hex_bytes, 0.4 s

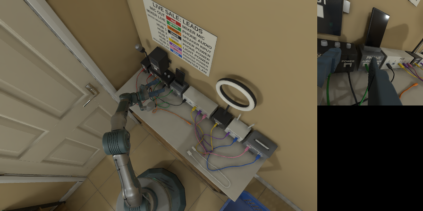R -127 1091 551, 91 23 35, 37 -3 -93, 68. Base. Camera 2046, -13 92 37, 99 14 0

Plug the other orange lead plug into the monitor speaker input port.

803D9D9A640174B8AF398800800800
